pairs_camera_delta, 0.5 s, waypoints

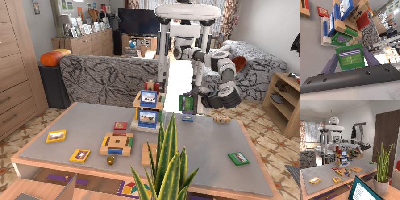R 166 16 843, -56 11 82, 10 -97 20, 75. Base. Camera 568, 3 -89 -46

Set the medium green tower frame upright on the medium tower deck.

position x=-51 y=-56 z=-3 rotation rx=-8.9 ry=-30.7 rz=+12.0 grip=-10 | base forward=+0 left=+0 turn_left=+0.0
